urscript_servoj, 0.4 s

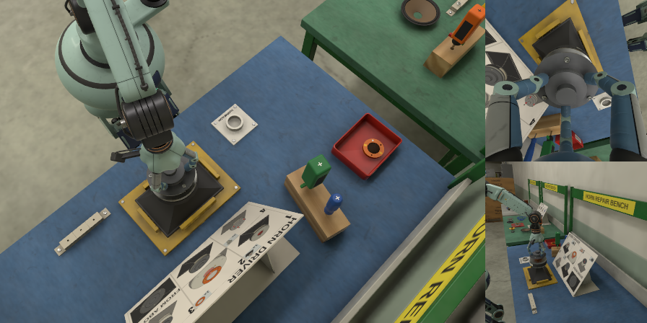R joints 20 11 106 3 54 -140, 412 -154 1041, 1 -1 -100, -47 88 -1, 62, tips 0 -39 146, 34 19 146, -34 19 146. Torso joints 273. Base. Camera 769 -290 1909, -27 29 -92, 71 70 1
servoj([0.3566, 0.2007, 1.8521, 0.0529, 0.9504, -2.4430])
rq_move(143)
set_thumb([0.000, -0.039, 0.146])
set_index([0.034, 0.019, 0.146])
set_middle([-0.034, 0.019, 0.146])
set_torso([0.273])
set_base([0.000, 0.000, 0.0000])

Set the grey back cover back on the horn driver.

servoj([0.3576, 0.2164, 1.8672, 0.0595, 0.9202, -2.4501])
rq_move(170)
set_thumb([0.000, -0.023, 0.141])
set_index([0.012, 0.007, 0.139])
set_middle([-0.013, 0.007, 0.139])
